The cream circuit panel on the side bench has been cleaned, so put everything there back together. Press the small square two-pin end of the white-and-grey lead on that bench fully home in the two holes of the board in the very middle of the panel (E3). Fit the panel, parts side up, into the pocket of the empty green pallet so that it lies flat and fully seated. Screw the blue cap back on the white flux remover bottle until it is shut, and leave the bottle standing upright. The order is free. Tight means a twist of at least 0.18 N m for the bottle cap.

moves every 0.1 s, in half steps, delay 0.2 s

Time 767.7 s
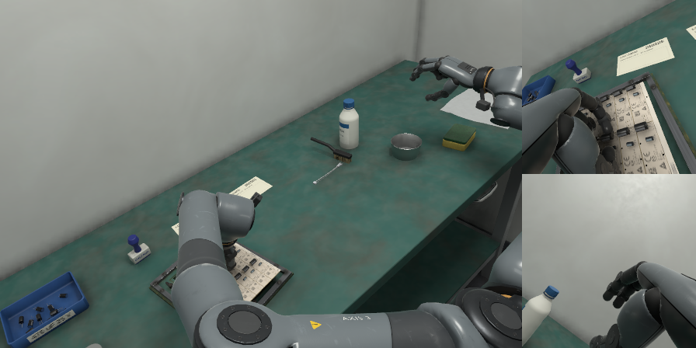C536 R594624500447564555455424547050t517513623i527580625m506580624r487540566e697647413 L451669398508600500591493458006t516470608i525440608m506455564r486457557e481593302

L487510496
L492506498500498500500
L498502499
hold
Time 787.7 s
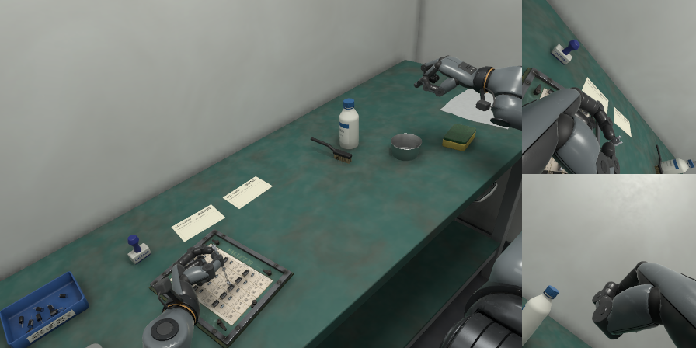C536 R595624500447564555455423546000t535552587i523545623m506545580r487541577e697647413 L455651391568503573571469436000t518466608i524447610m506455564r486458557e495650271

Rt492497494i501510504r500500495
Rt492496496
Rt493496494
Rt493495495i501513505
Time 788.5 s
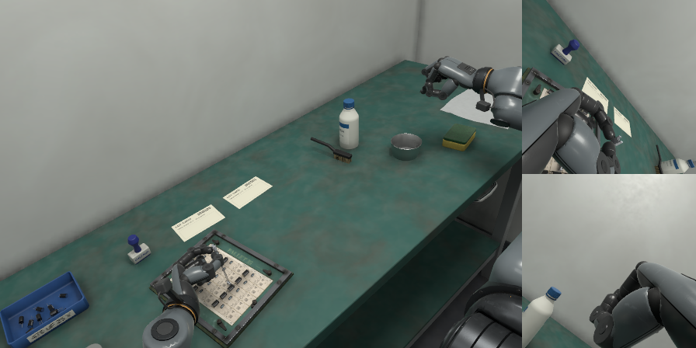C536 R592624498445564553454424545000t535545586i523536619m506544575r487540567e697646413 L455651391568503573571469436000t518466608i524447610m506455564r486458557e495650271

R429512440499470497500i501517507
R425512436499468497500t496494496
R421512434498466499500t496494495
R420514436498464499500
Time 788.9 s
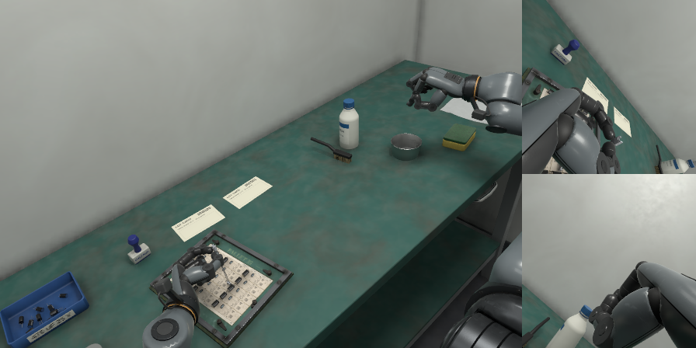C536 R577627485436566540444425534000t535544585i522535618m506544575r487540567e697641417 L455651391568503573571469436000t518466608i524447610m506455564r486458557e495650271

R420514436498466499500t496496496
R420514436498466499500t498499498i500502500
R420514436498466499500t498500498i500499499
R419516437498466499500t497500498i500498499
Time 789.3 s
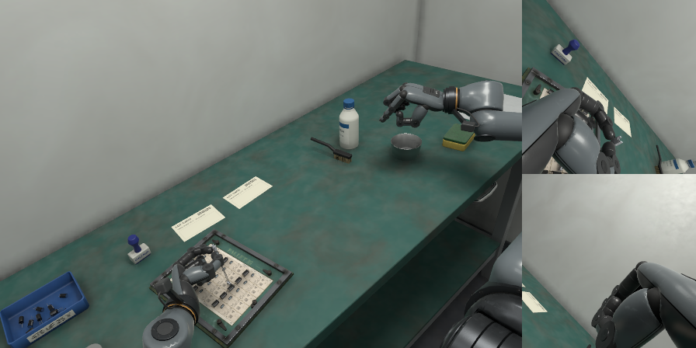C536 R559630469429567521436426519000t531541581i524552625m506544575r487540567e692633426 L455651391568504573571469436000t518466608i524447610m506455564r486458557e495650271

R418516437498466499500t498501499i500501500
R419518439498468499500t498501499i500501501
R418520441498470499500t498502499
R416522440498470499500t498502499i500499500
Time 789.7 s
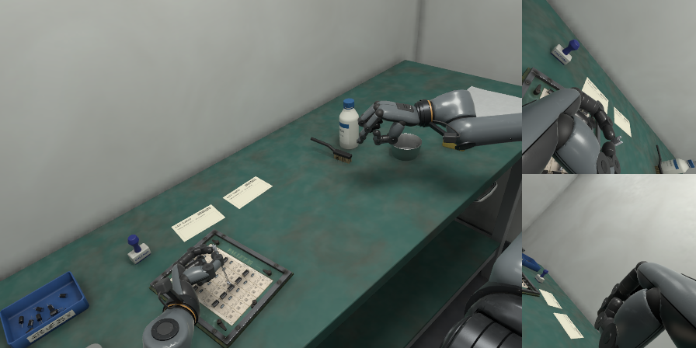C536 R541634455427568503432427504000t528541581i524551625m506544575r487540567e680627438 L455651391568504574571469437000t518466608i524447610m506455564r486458557e495650271

R416524440498470499500t497502499i500496499
R415524442500470500500i500496499
R414526444500472500500t498501499
R414528444498472499500
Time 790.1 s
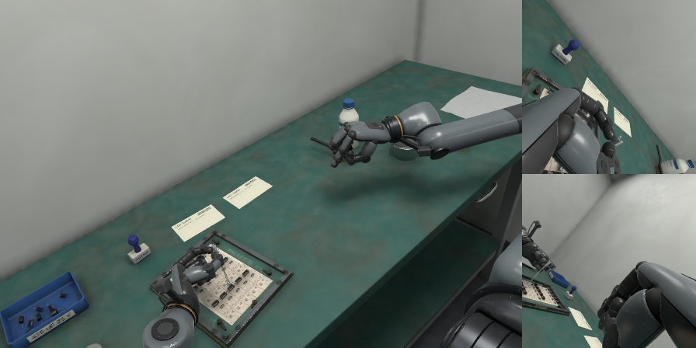C536 R523640442428568485432427489000t525543581i524549625m506544575r487540567e662620449 L455651391568504574571469437000t518466608i524447610m506455564r486458557e495650271

R414530444499472497500t499501500i500499500
R413530445501474498500
R412532447500474500500
R414532448498474499500
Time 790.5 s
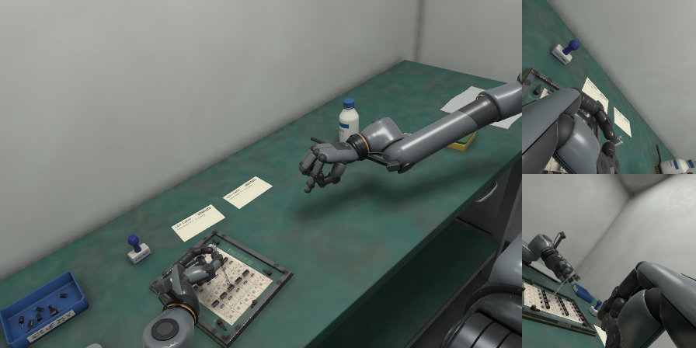C536 R504646429434569471435428476000t524544581i524548624m506544575r487540567e636611454 L455651391568504574571469437000t518466608i524447610m506455564r486458557e495650271

R415532446499476497500
R415532446501476498500i500499500
R417530447500476500500 Lt501491496
R423530448500480500500
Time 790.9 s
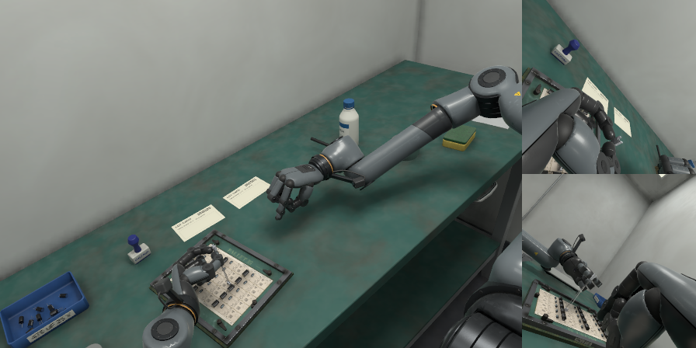C536 R485654417442570458440428464000t524544581i524548624m506544575r487540567e609610450 L455651391568504573571469436000t518466608i524447610m506455564r486458557e495650271

R431528450500484500500i500499500
R441524453500490500500
R451522455500494500500
R456522458499496502500
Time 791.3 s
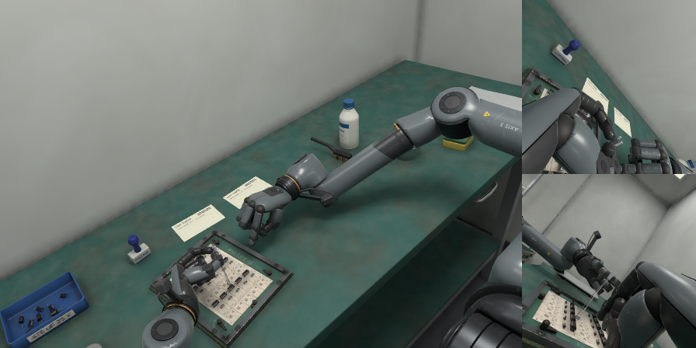C536 R469660405449570450445428456000t524544581i523547624m506544575r487540567e588615438 L455651391568503574571469437000t517466608i524447610m506455564r486458557e495650271

R464518464499496502500
R473514473
R485508486500500500500
R496502496
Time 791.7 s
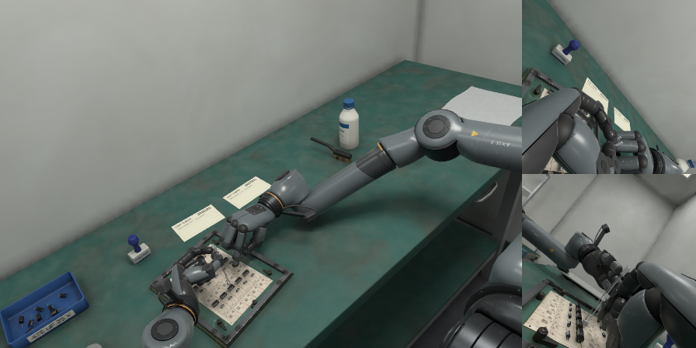C536 R461664397450569448447428455000t524544581i523547624m506544575r487540567e579621430 L455651391568503573571469436000t517466608i524447610m506455564r486458557e495650271

hold
hold
hold
hold
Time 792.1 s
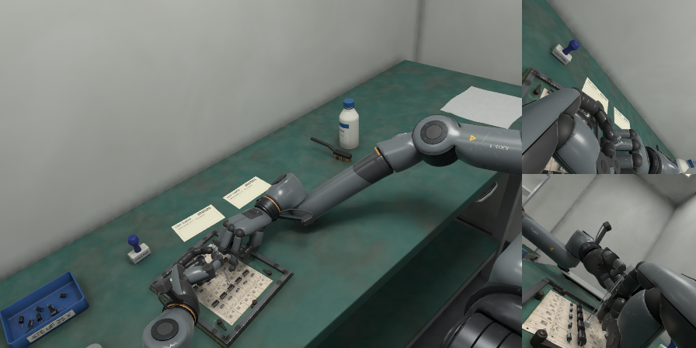C536 R461664396450569448447428455000t524544581i523547624m506544575r487540567e579622429 L455651391568503573571469436000t517466608i524447610m506455564r486458557e495650271

hold
hold
R502498501
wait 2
R501500498
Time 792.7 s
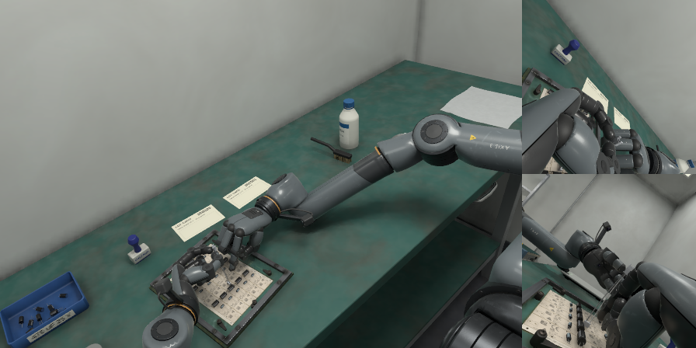C536 R461664397450569448447428455000t524544581i523547624m506544575r487540567e579622429 L455651391568503573571469436000t517466608i524447610m506455564r486458557e495650271

hold
R500506496504500496500
R497512492508500493500
R496512489508500493500
R496510489506500492500
R496508491
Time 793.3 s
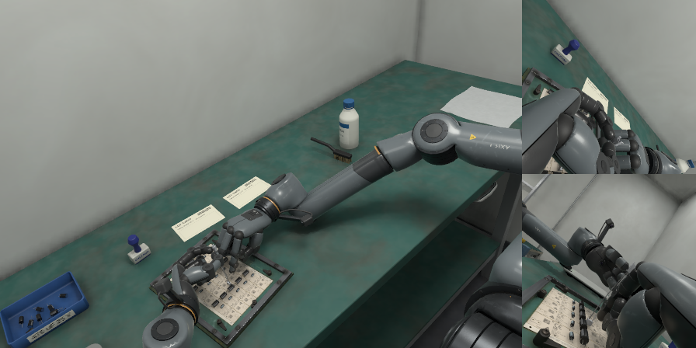C536 R461666395453573450445432452000t524544581i523547624m506544575r487540567e578620428 L455651391568503573571469436000t517466608i524447610m506455564r486458557e495650271

R496504491
hold
hold
hold
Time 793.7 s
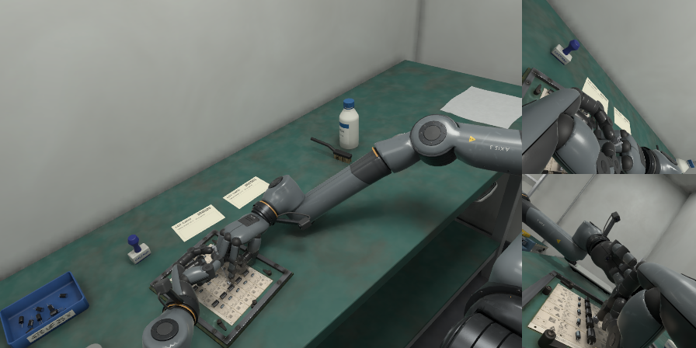C536 R460668393455575452443434451000t524544581i523547624m506544575r487540567e577620427 L455651391568503573571469436000t517466608i524447610m506455564r486458557e495650271

R498502499
R498504499
hold
R500500500
hold
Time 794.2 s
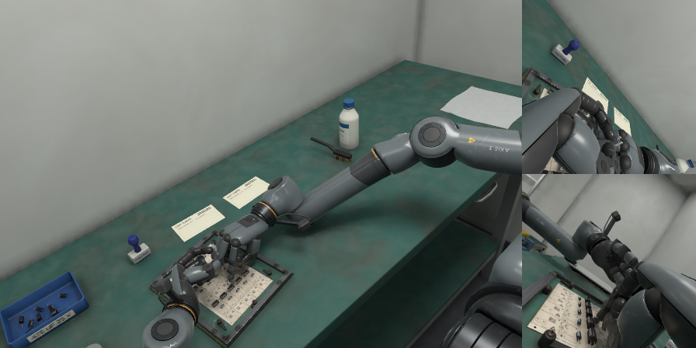C536 R459668393455575452443434451000t524544581i523547624m506544575r487540567e576621426 L455651391568503573571469436000t517466608i524447610m506455564r486458557e495650271

hold
R498500499
R498502499
R500504500
R499506502
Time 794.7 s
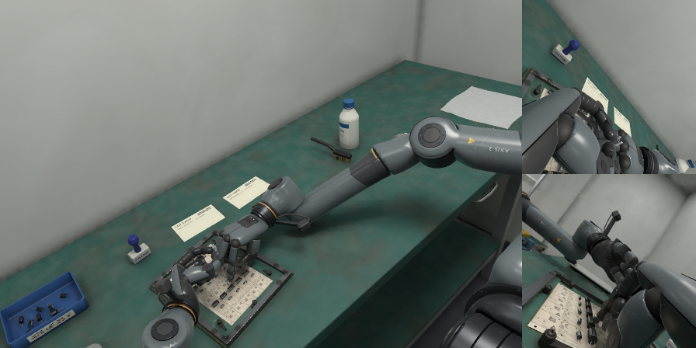C536 R459668393455575452443434451000t524544581i523547624m506544575r487540567e576621426 L455651391568503573571469436000t517466608i524447610m506455564r486458557e495650271

hold
R500504500
R501506498
R501506498
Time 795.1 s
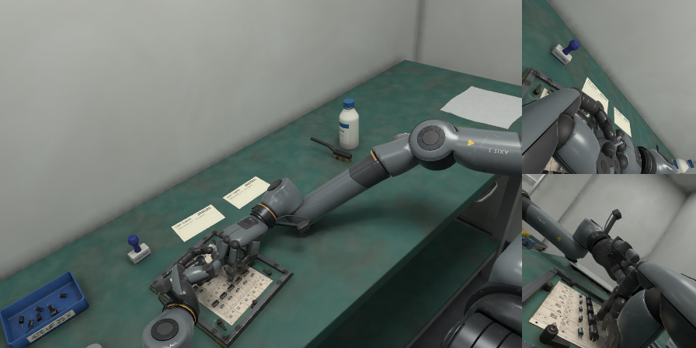C536 R459669393455575452443434451000t524544581i523547624m506544575r487540567e576622425 L455651391568503573571469436000t517466608i524447610m506455564r486458557e495650271

R499508497 L500502500
R499510497
Ri500498499
hold
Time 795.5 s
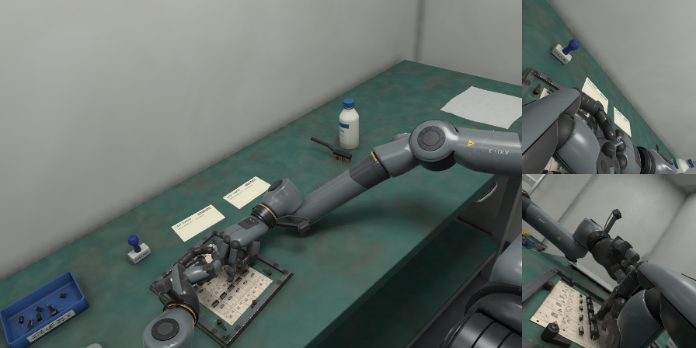C536 R459669393454575452443434451000t524544581i524548624m506544575r487540567e576622425 L455651391568503573571469436000t517466608i524447610m506455564r486458557e495650271

hold
Ri500499500
Ri500500501
Ri500499500
